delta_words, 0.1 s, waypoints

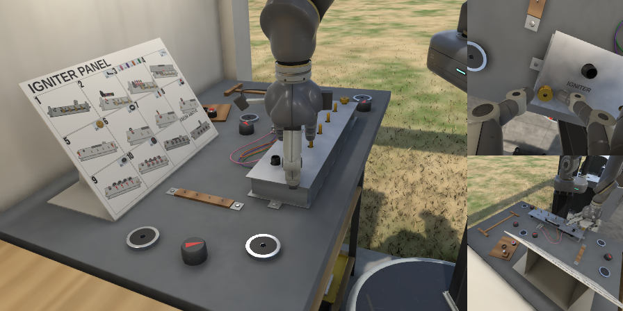R 87 356 618, 0 100 0, 18 0 98, 32, tips 0 -29 176, 30 125 157, 0 26 178, -30 124 157. Base. Camera 428, -3 46 89, 100 8 0

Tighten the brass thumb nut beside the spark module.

R tipaway 0 close 5t500505500i500499500m500497501r500500500 B500500500
